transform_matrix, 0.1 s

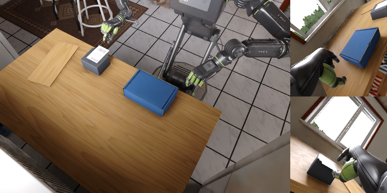R 391 -374 107, 81 -2 -59, 59 -2 81, 19, tips 15 23 124, 15 70 126, 7 43 74, -10 40 66, -21 39 59. L 461 187 166, 17 -11 -98, -80 56 -20, 32, tips 15 -14 124, 15 -80 125, 6 -43 74, -10 -41 66, -21 -39 60. Base. Camera 1035 262 918, -45 -26 -85, -51 86 0
right matrix: 0.027 0.590 0.807 0.391 1.000 -0.016 -0.022 -0.374 0.000 0.807 -0.591 0.107; gripper: 0.019; thumb: 0.015 0.023 0.124; index: 0.015 0.070 0.126; middle: 0.007 0.043 0.074; ring: -0.010 0.040 0.066; little: -0.021 0.039 0.059
left matrix: -0.571 -0.803 0.170 0.461 -0.821 0.561 -0.110 0.187 -0.007 -0.203 -0.979 0.166; gripper: 0.032; thumb: 0.015 -0.014 0.124; index: 0.015 -0.080 0.125; middle: 0.006 -0.043 0.074; ring: -0.010 -0.041 0.066; little: -0.021 -0.039 0.060
base: 0.000 0.000 0.000

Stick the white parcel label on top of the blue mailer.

right matrix: 0.027 0.496 0.868 0.396 1.000 -0.013 -0.024 -0.372 0.000 0.868 -0.496 0.088; thumb: 0.015 0.023 0.125; middle: 0.006 0.043 0.074
left gripper: 0.033; ring: -0.010 -0.041 0.065; little: -0.021 -0.039 0.059
